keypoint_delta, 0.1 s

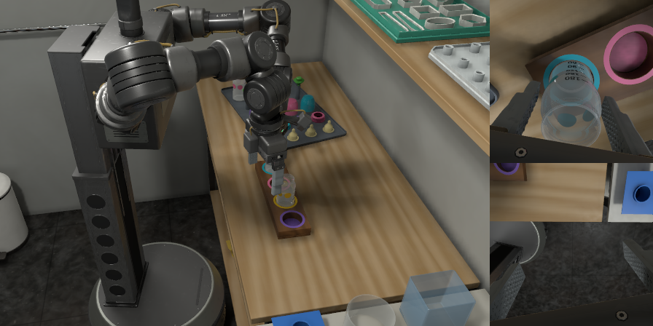R 47 677 851, 0 100 0, 41 0 -91, 110. L 103 970 1317, 0 100 0, -45 0 -90, 68. Base. Camera 1855, 0 61 80, 100 -1 0

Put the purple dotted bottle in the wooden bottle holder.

R500500500 L500500500501499500501499500 B500500500
